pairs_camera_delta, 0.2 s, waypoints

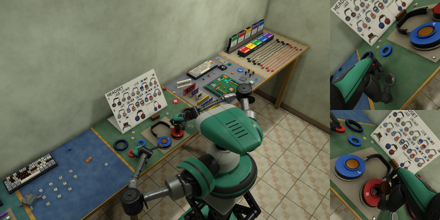R 84 120 1842, -1 70 71, -84 -39 37, 21, tips 17 22 107, 17 71 107, 7 45 62, -10 43 56, -22 42 51. L -141 303 1717, 1 72 70, 47 62 -63, 29, tips 16 -16 107, 16 -77 108, 6 -43 74, -10 -40 66, -21 -39 60. Base. Camera 1426, 0 -72 -70

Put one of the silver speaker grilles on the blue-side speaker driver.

R: position x=+0 y=+16 z=+4 rotation rx=+0.1 ry=+0.1 rz=-0.2 grip=-15 thumb thumb_x=+0 thumb_y=+6 thumb_z=-1 index index_x=+1 index_y=-7 index_z=-2 middle middle_x=+0 middle_y=-1 middle_z=+1 ring ring_x=+0 ring_y=+0 ring_z=+0 little little_x=+0 little_y=+0 little_z=+0 | L: position x=+2 y=+10 z=+13 rotation rx=+0.2 ry=-0.1 rz=+0.7 grip=-1 thumb thumb_x=+1 thumb_y=+0 thumb_z=+0 index index_x=+0 index_y=+0 index_z=+0 middle middle_x=+0 middle_y=+0 middle_z=+0 ring ring_x=+0 ring_y=+0 ring_z=+0 little little_x=+0 little_y=+0 little_z=+0 | base forward=+0 left=+0 turn_left=+0.0
